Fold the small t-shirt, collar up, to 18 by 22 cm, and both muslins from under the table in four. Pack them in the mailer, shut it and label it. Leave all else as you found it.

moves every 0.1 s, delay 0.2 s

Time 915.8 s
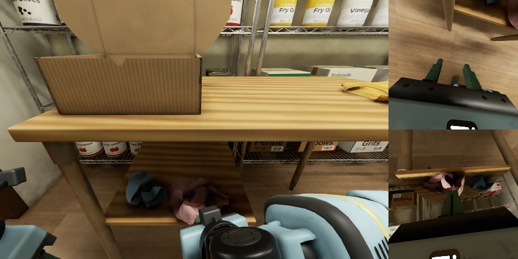C528 R502589302480574565404500471002e587557286 L437580278500598519600500502050e370562255 E500528

R499493485497496499500
R500496493
R500499498
R500500500
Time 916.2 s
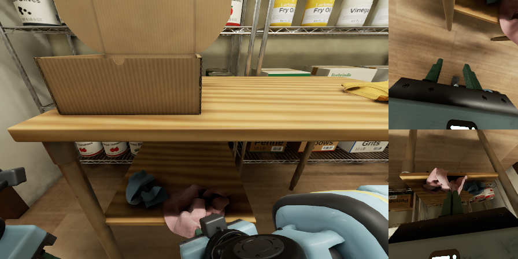C528 R502586295478577560406500465002e587554286 L437580278500598519600500502050e370562255 E500528

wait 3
R500498500e501499499 L500498500e500497500
R500494500e501496499 L500494500e500494500
R500490500e501492498 L500490500e500491500
R500487500e501488498 L500488500e500488499
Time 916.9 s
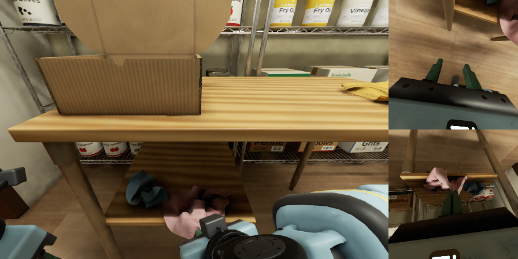C528 R502586295478577560406500465002e587554286 L437580278500598519600500502050e370562255 E500528

R500484500e501484497 L500484500e500484498
R500480499e502481496 L500480500e500480498
R500477499e502477495 L500477499e501478498
R500474500e502475495 L500475499e502477498
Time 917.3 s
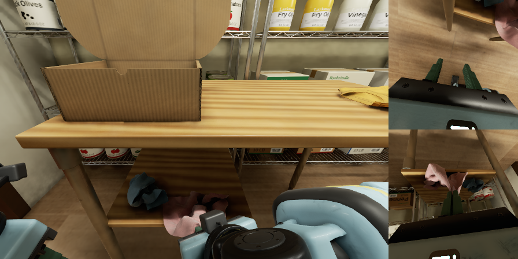C528 R502584296478577560406500465002e587553286 L437578280500598519600500502050e370560256 E500528

R500472500e502474494 L500473500e502477498
R500474500e502475493 L500474500e502477497
R499476500e503475493 L500476500501500500500e502477495
R499477500e503474492 L500477500e501477495
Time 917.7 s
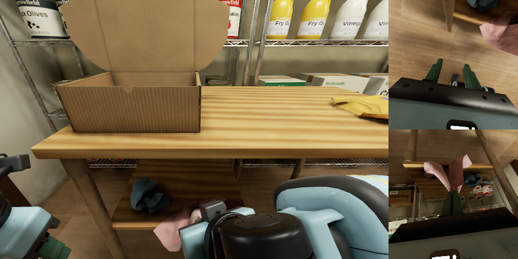C528 R502582299478577560406500465002e588552287 L437577283500598519600500502050e371560258 E500528

R500477500e503475492 L500478500e501478494
R500478500e503476492 L500478500e501478494
R500478500501500501500e503475492 L500478500e501477494
R500479500e503476492 L500479500e501478494
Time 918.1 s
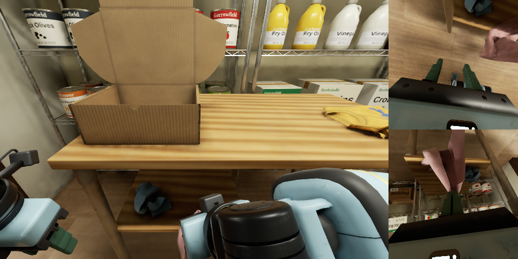C528 R502583303478577560406500465002e588552288 L437578287500598519600500503050e372561259 E500528

R500479500e502476492 L500479500e501478495
R500479500e502477493 L500479500e501479495
R500480500e502477493 L500480500e501480495
R500481500e501478493 L500481500e501480495
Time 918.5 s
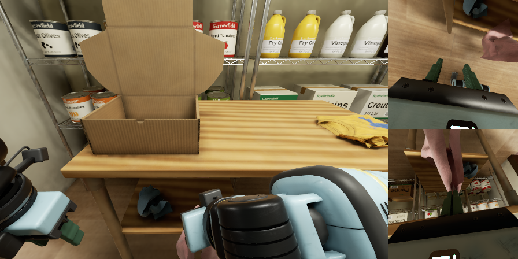C528 R502584307477576561406500465002e590552288 L437579290500598519600500502050e372562261 E500528

R500480500e501478493 L500480500e501479495
R500480500e501478493 L500480500e501479495
R500480500e501477494 L500480500e501479495
R500481500e501478494 L500481500e501480496
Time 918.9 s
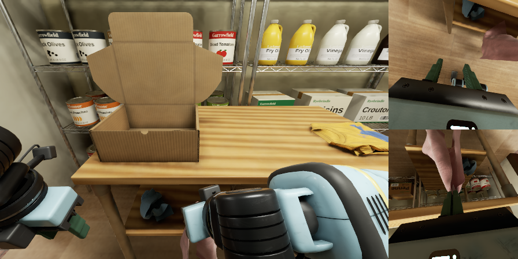C528 R502586311477576561406500465002e590553289 L437581294500598519600500503050e373564262 E500528

R500481500e501479495 L500481500e502481496
R500481500e501479495 L500481500e502481496
R500480500e501479495 L500480500e502480497
R500482500e501480495 L500482500e501481497
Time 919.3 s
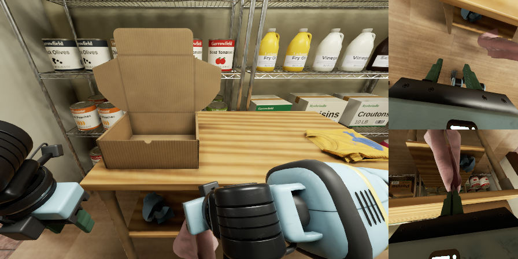C528 R502587314477576561406500465002e591553290 L437582297500598519600500503050e373565264 E500528

R500482500e501480496 L500483501e501482497
R500481501e500480496 L500482501e502482498
R500481501e500480496 L500481500e502482498
R500482500e500481496 L500481500e501481498
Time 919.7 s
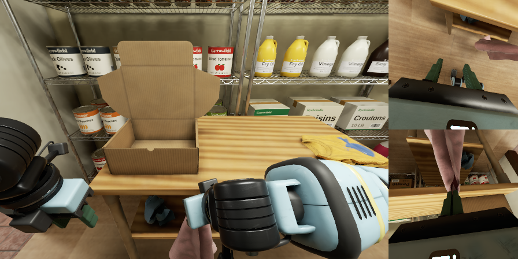C528 R502588317477576561406500465002e591553290 L437583300500598519600500502050e374565265 E500528

R500482500e500481496 L500481500e501482498
R500482500e500481496 L500482500e501482498
R500480500e500479497 L500481500e502481498
R500481500e500480497 L500481500e501481498
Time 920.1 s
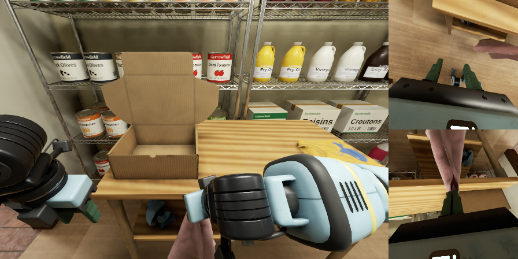C528 R502588319477576561406500465002e591553291 L437583302500598519600500503050e374566267 E500528

R500481500e500480497 L500481500e502482499
R501482500e500481497 L500482500e502483499
R501481500e500481497 L500481500e502482499
R500482500e500481497 L500481500e501482498
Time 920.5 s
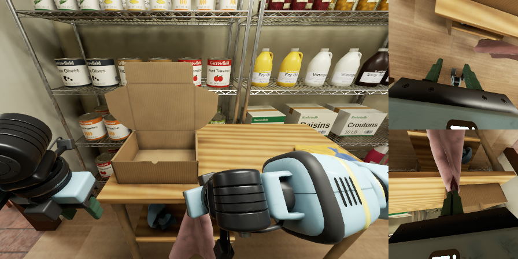C528 R502588321477576561406500465002e591552292 L437583304500598519600500502050e375566268 E500528

R500479500e500479497 L500480500e502481499
R500481500e500480497 L500481500e502482499
R500482500e500481497 L500482500e501482498
R500481500e500480497 L500481501e501481498
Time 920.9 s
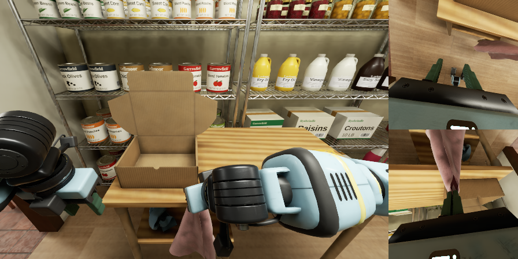C528 R502588323477576561406500465002e591552293 L437583307500598519600500503050e375567270 E500528

R500481500e500480497 L500482500e502482498
R500482500e500480496 L500483500e502482498
R500484500499500500500e500481496 L500484500e501482497
R500487500e500483496 L500486500e501484496
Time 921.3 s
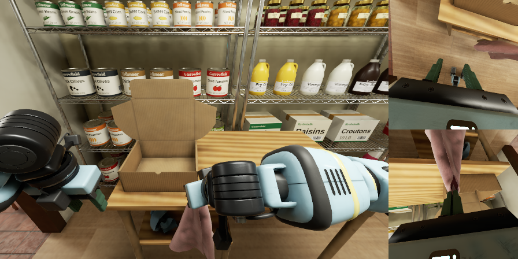C528 R502589326477576561406500465002e591552294 L437584309500598519600500502050e376568271 E500528

R500491500e500487496 L500491500e501488496
R500495500e500492497 L500494500499500500500e501493497
Re500497499 Le502498499
L500499500
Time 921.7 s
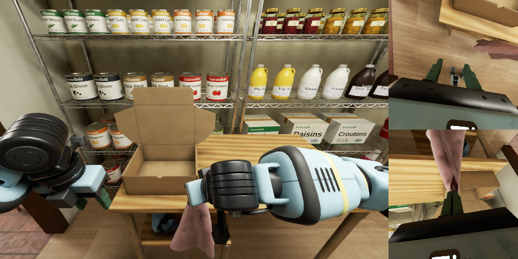C528 R502593329477577560406500465002e591554296 L437587312500598519600500502050e376570273 E500528

L500500500
hold
hold
hold
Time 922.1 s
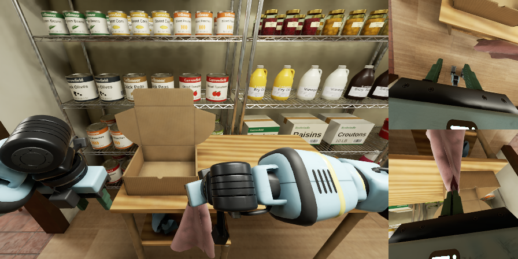C528 R502593329477577560406500465002e591554296 L437587312500598518600500503050e376571273 E500528

E500504
E500522
E500548
E500567
E500567
